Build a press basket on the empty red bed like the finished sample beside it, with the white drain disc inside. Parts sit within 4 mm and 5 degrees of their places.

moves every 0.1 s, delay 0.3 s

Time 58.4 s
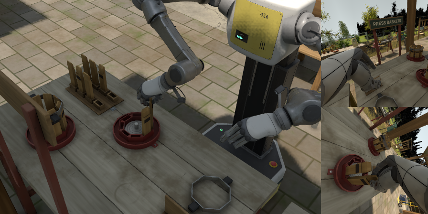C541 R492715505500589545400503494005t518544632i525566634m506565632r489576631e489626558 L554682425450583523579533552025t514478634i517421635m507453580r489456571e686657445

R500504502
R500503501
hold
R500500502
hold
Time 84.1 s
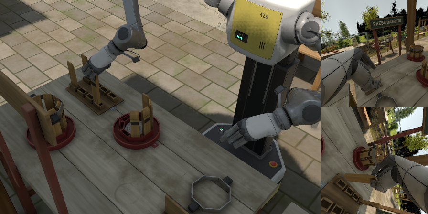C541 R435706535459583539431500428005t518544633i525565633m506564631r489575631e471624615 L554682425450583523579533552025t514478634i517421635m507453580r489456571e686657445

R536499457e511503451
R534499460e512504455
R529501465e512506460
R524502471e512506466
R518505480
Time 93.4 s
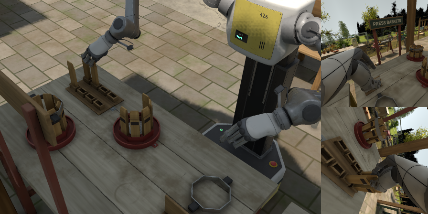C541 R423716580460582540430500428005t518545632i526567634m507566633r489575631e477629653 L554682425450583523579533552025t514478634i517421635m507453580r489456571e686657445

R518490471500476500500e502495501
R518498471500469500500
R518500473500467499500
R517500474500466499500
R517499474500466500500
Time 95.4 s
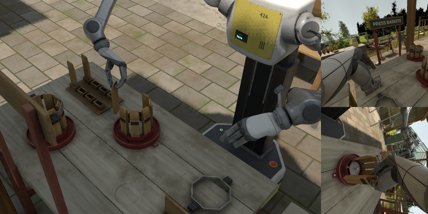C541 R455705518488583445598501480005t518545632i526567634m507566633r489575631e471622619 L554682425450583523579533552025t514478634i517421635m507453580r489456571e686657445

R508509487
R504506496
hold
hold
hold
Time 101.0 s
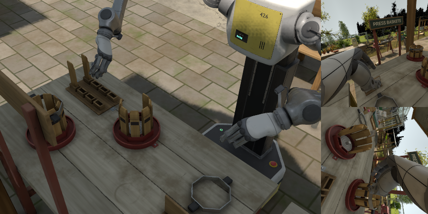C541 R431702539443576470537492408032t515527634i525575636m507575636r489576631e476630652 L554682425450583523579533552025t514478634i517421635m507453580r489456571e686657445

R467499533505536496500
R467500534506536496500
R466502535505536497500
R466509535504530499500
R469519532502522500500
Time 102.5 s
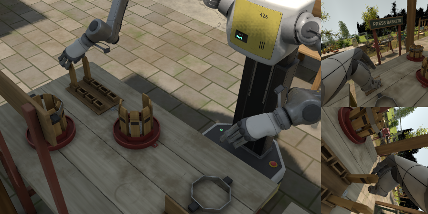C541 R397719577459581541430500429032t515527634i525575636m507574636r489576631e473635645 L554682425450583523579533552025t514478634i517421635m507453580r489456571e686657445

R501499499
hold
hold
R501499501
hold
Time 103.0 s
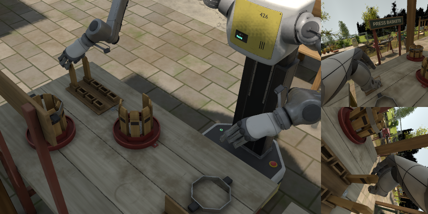C541 R398719577459581541430500428032t515527634i525575636m507574636r489576631e473635645 L554682425450583523579533552025t514478634i517421635m507453580r489456571e686657445

Rt501505500i500495500m500495500
Rt501509500i501493499m500493498
Rt503515497i501492498m500493497
Rt503516496i500492498m499493497
Rt503515496i499493498m499493497
Rt502512497i498493498m500493497
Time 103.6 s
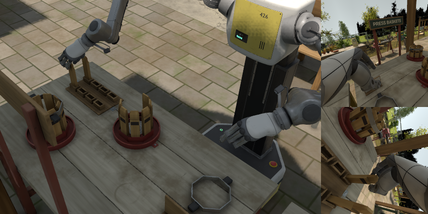C541 R398719577459581541430500428020t516533634i526569635m507569635r489576631e473635645 L554682425450583523579533552025t514478634i517421635m507453580r489456571e686657445

Rt502513496i498493498m500493497
Rt503515494
hold
Ri499493497
hold
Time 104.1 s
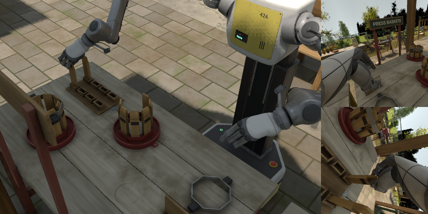C541 R398719577459581541430500428005t518543632i525565634m506565632r489576631e473635645 L554682425450583523579533552025t514478634i517421635m507453580r489456571e686657445

hold
R501487500
R503475499
R512466491500499500500
R523467482500496500500
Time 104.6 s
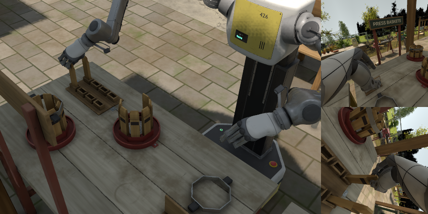C541 R398719577459581541430501428005t518544632i525566634m506565633r489576631e473635645 L554682425450583523579533552025t514478634i517421635m507453580r489456571e686657445

R534478472500486500500e503488501
R542491467500475500500e504493506
R545498466500469499500e504497508
R544500466500466499500e503499507
R543500467500465499500e502499505
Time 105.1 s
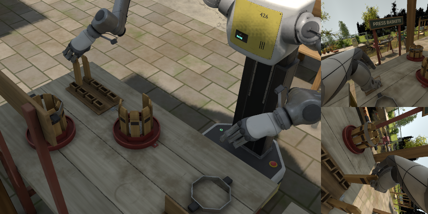C541 R408705567453581534441500419005t518544632i525566634m506565633r489576631e475629647 L554682425450583523579533552025t514478634i517421635m507453580r489456571e686657445

R543500467500464499500e500500499
R543500466500465499500e498498493
R542500466499465499500e497493488
R542501466499464498500
R541501466500464498500
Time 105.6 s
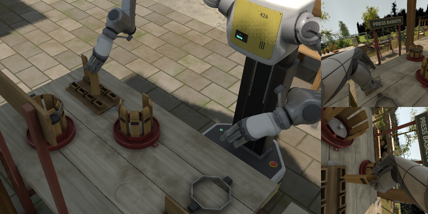C541 R431705548442581501501502400005t518544632i525566634m506565633r489576631e477628651 L554682425450583523579533552025t514478634i517421635m507453580r489456571e686657445

R540500465500465499500
R538499466500468499500
R535500471500477499500
R530502476500486500500
R521507484500493500500
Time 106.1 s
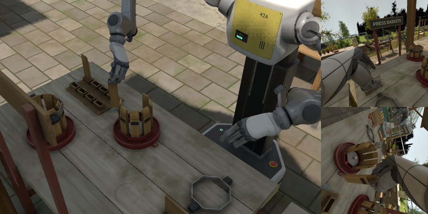C541 R453706527454582466561501420005t518544632i525566634m506565633r489576631e475619639 L554682425450583523579533552025t514478634i517421635m507453580r489456571e686657445

R512510491
R506507496
hold
hold
hold
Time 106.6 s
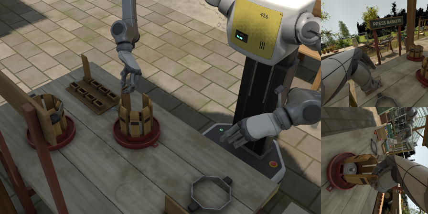C541 R465709517461582459574501433005t518544632i525566634m506565633r489576631e473617626 L554682425450583523579533552025t514478634i517421635m507453580r489456571e686657445

hold
hold
R500500502
hold
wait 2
R500500501
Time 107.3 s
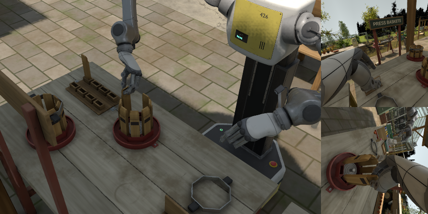C541 R465710517461582458574501433005t518544632i525566634m506565633r489576631e473618626 L554682425450583523579533552025t514478634i517421635m507453580r489456571e686657445

R500501500
R500502500499499501500
R500502500
R500502501499499501500
R500502502
R499501503
R498500504
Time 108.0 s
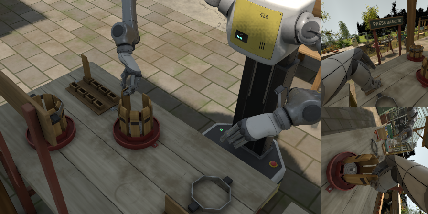C541 R465711517461582458575501434005t518544632i525566634m506565633r489576631e472620626 L554682425450583523579533552025t514478634i517421635m507453580r489456571e686657445

R499501503
R500503502
R500504501
R500505501
R501504501
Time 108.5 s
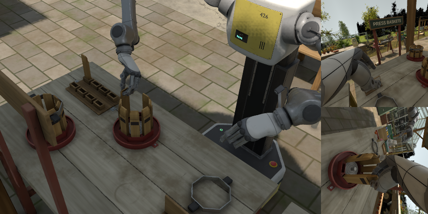C541 R464712518461581457575501434005t518544632i525566634m506565633r489576631e472621627 L554682425450583523579533552025t514478634i517421635m507453580r489456571e686657445

R502504501
R502505501
R501505500
R501505500
R501505500
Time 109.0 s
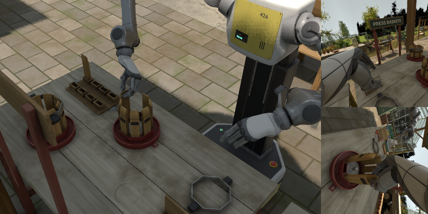C541 R464714518461581457575501434005t518544632i525566634m506565633r489576631e471624627 L554682425450583523579533552025t514478634i517421635m507453580r489456571e686657445

R501504500
R501504501
R501503501
hold
hold
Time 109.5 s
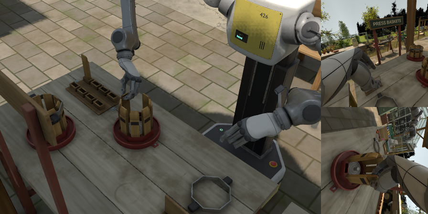C541 R465718517461581457575501434005t518544632i525566634m506565633r489576631e470627627 L554682425450583523579533552025t514478634i517421635m507453580r489456571e686657445

Rt502510496i499494498m500495498
R501499501t501504499i500498500m500498500
R501498501t500499500i500501500m500501500
R501496501r500501500
R500485502t500499500i500501500r500502500
R499473504i500501500m500501500
R493465512500504500500t500498500i500503500m500503500r500504500
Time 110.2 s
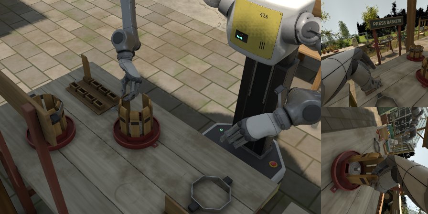C541 R465718517461581457575501434008t517543632i525567634m506566633r489576631e470628627 L554682425450583523579533552025t514478634i517421635m507453580r489456571e686657445

R486465522501509500500t498490501i500506501m500507501r500505500
R481476529501519499500t498488502i500507501m500507502r500504500
R477488533501529497500t498489502r500501500
R473495537503534496500t499493501i500501500r500498500
R471497539504534495500t499496500
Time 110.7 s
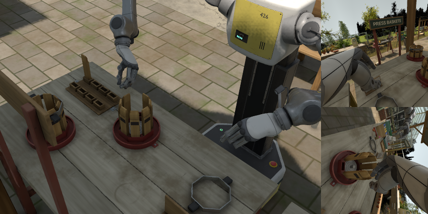C541 R460703523457581461569501427018t516537633i525572635m506571633r489581631e475615631 L554682425450583523579533552025t514478634i517421635m507453580r489456571e686657445

R469498541505534495500r500497500
R468499543506535496500t500498500r500497500
R467499545506535499500r500497500
R466499546504535502500m500501500r500497500
R465500547502535505500e502505508
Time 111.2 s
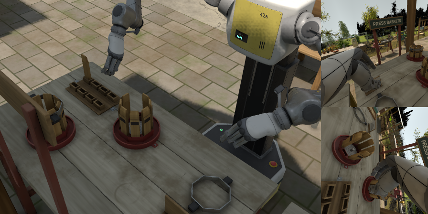C541 R444702545451587497513504401031t515527634i525574635m506574635r489579631e478619649 L554682425450583523579533552025t514478634i517421635m507453580r489456571e686657445

R465500547500534508500e501505505
R464500549499533509500e501505505
R464503550498529509500e501507506
R467512546499520506500
R473521538500511503500
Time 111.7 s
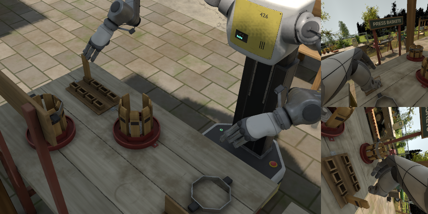C541 R426702571455584530451505413032t515527634i525574635m506575635r489575631e481620656 L554682425450583523579533552025t514478634i517421635m507453580r489456571e686657445

R483528525e496515501
R493531512500501501500
R499527504
R501520500
R501510500
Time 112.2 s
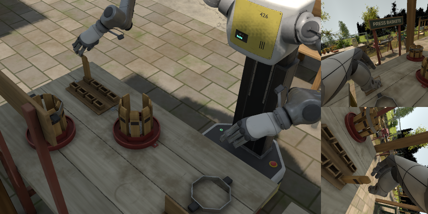C541 R412712591459582540430500429032t515527634i525574635m506575635r489575631e482625660 L554682425450583523579533552025t514478634i517421635m507453580r489456571e686657445

hold
R501499500500500500500
hold
hold
hold
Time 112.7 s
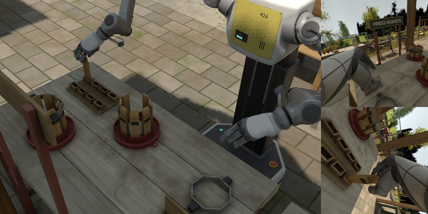C541 R412719591459582540430500429032t515527634i525574635m506575635r489575631e479629658 L554682425450583523579533552025t514478634i517421635m507453580r489456571e686657445

hold
Rt501505500i500497500m500496500
Rt501508500i501492498m500494498
R501499501t503514497m500493497
Rt503515497i500493498m500493497
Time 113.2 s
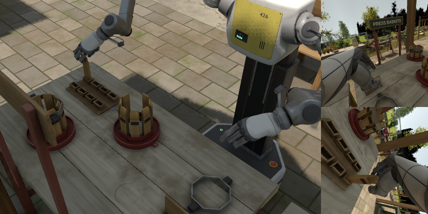C541 R412719591459582540430500429032t515527634i525574635m506575635r489575631e479629658 L554682425450583523579533552025t514478634i517421635m507453580r489456571e686657445

Rt503514497i499493498m500493497
Rt502511498i498493498m500493497
Rt502513496i498493497m500493496
Rt503515494
Rt503515494
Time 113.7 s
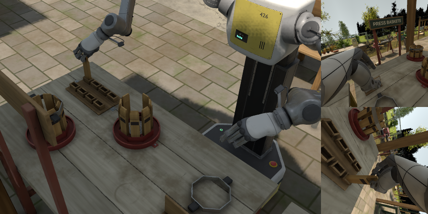C541 R412719591459582540430500429007t517542632i526565633m506566632r489575631e479629658 L554682425450583523579533552025t514478634i517421635m507453580r489456571e686657445

hold
hold
hold
hold
R501498500
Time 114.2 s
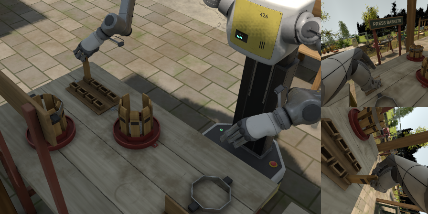C541 R412719591459582541430500429005t518544632i525565633m507565631r489575631e479629658 L554682425450583523579533552025t514478634i517421635m507453580r489456571e686657445

hold
hold
hold
R501487500
R503475499
R511467492
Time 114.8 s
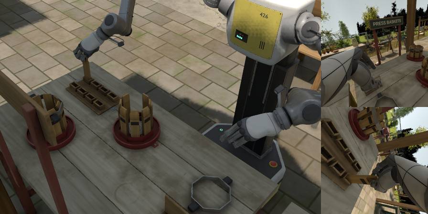C541 R412719591459582541430500429005t518544632i525565633m507565631r489575631e479629658 L554682425450583523579533552025t514478634i517421635m507453580r489456571e686657445

R520466482500498500500
R532478470500493500500
R541491462500488500500e495496488
R545499458501484500500e493496485
R545500458500483500500
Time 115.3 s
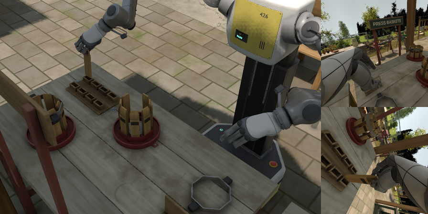C541 R417706586458582539431500427005t518544632i525566633m506565631r489575631e482625661 L554682425450583523579533552025t514478634i517421635m507453580r489456571e686657445

R546500459500482499500
R546500459500481499500
R545500458500482499500e489500475
R544500457500482499500e488499472
R543500456500481499500e489500468
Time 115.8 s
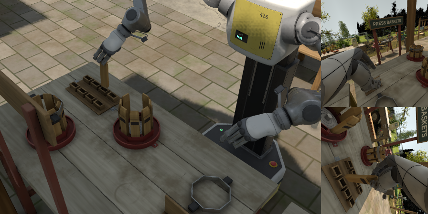C541 R441705562448582525457500410005t518544632i525566633m506565631r489575631e479625654 L554682425450583523579533552025t514478634i517421635m507453580r489456571e686657445

R541500457499482499500e490501466
R539500457499483499500e490501466
R534499459500484499500e492501464
R528501464500488499500e493502466
R523502471499493499500e495503468
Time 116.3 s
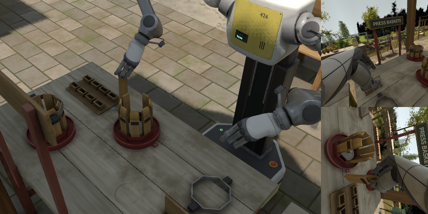C541 R464705538443582507489500401005t518544632i525566633m506565631r489575631e473625639 L554682425450583523579533552025t514478634i517421635m507453580r489456571e686657445

R515506480499497500500
R509509489
R504507496
hold
hold
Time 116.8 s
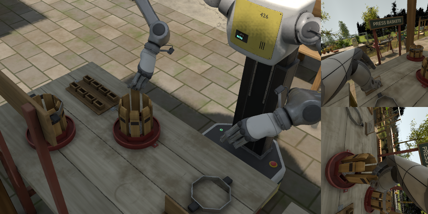C541 R476708521443582498504501400005t518544632i525566633m506565631r489575631e470626621 L554682425450583523579533552025t514478634i517421635m507453580r489456571e686657445

hold
hold
hold
R500500502
hold
hold
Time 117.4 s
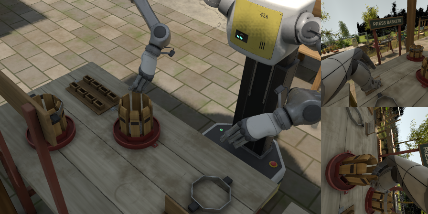C541 R477709521443582498504500400005t518544632i525566633m506565631r489575631e470628619 L554682425450583523579533552025t514478634i517421635m507453580r489456571e686657445

R500499501
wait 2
R500500501501500500500
R500502502502500500500
R500503501503501500500
R500503500
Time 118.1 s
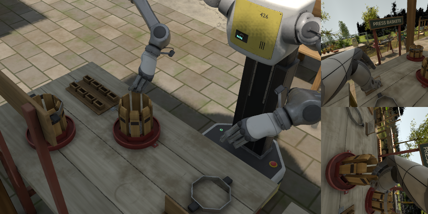C541 R476709521443582498504500400005t518544632i525566633m506565631r489575631e470628619 L554682425450583523579533552025t514478634i517421635m507453580r489456571e686657445

R501502500501501500500
R501502502
R500501505
R500500506
R500501504
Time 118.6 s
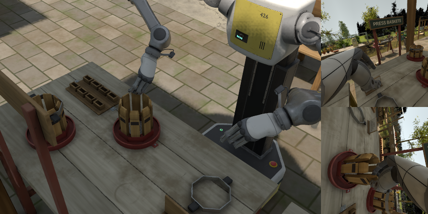C541 R476711521443582502503504400005t518544632i525566633m506565631r489575631e470628617 L554682425450583523579533552025t514478634i517421635m507453580r489456571e686657445

R501504502
R501505501
R501505501
R500505501
R500504500
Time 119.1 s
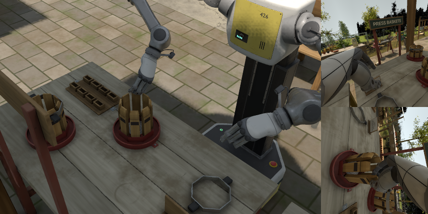C541 R476713522443582502503504400005t518544632i525566633m506565631r489575631e469629618 L554682425450583523579533552025t514478634i517421635m507453580r489456571e686657445

R500504500
R500505500
R501505500
R501505501
R501504501
